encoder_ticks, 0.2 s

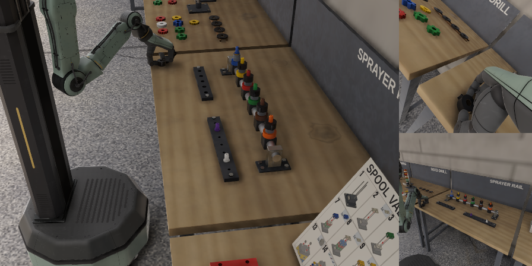R joints -45 -11 132 -13 -86 19, 381 259 802, 0 0 -100, 92 38 0, 16, tips 23 31 128, 23 80 130, 8 52 86, -13 48 76. Torso joints 580. Base. Camera 502 -1509 1685, 2 82 -58, 100 -3 -1
1540,1928,3547,1900,1067,2263,16,23,31,128,23,80,130,8,52,86,-13,48,76,580,0,0,2048

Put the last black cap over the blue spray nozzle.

1540,1928,3547,1900,1067,2263,1,23,37,127,24,72,128,8,52,82,-13,48,73,580,0,0,2048
